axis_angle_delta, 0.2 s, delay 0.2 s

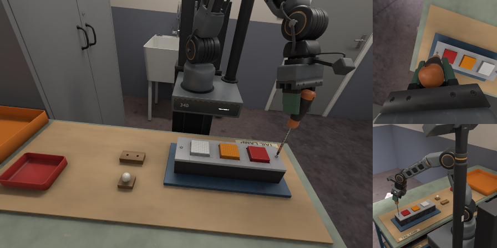R 457 240 245, 34 17 -93, 47 -88 1, 33. Base. Camera 880 -28 461, -81 0 -58, -7 99 8

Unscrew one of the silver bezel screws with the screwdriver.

position: 0.0 0.7 0.0; rotation: 0.01 0.00 -1.00 42.7; gripper: 0.1
base: 0.0 0.0 0.0
